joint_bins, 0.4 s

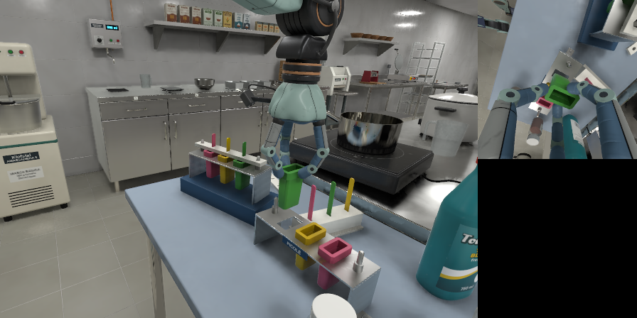R joints 26 36 64 4 73 -2, 541 -260 194, -1 0 -100, 91 -42 -1, 33, tips 0 -24 146, 23 13 146, -20 12 146. Torso joints 272. Base. Camera 108 -402 380, 81 46 -36, 51 -86 4

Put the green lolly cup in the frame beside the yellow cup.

130 133 131 129 120 126 33 128 128 128 128 128 128 128 128 128 128 128 128 128
